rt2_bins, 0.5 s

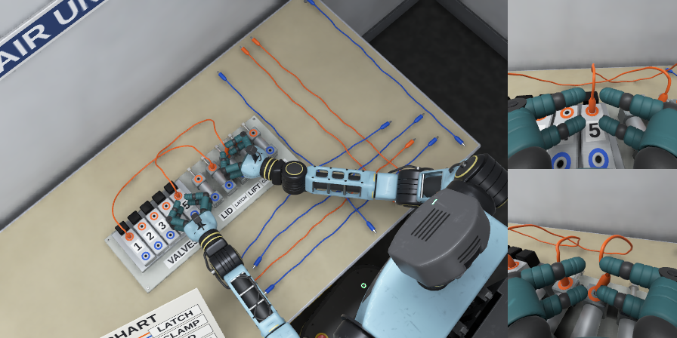R 647 -34 85, 95 23 -22, 22 -97 -5, 13, tips 19 -14 108, 19 15 109, -19 12 108, -19 -13 108. L 640 138 96, 95 -25 -17, -25 -97 0, 13, tips 19 15 109, 19 -14 109, -19 -15 109, -19 15 109. Base. Camera 133 336 1703, 24 -22 -94, -77 -64 -4

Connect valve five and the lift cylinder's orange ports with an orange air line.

0 128 126 128 128 128 128 220 128 128 128 128 127 128 128 127 128 128 128 128 128 128 128 128 128 128 225 128 128 128 128 128 128 128 128 128 128 128 128 128 128 128
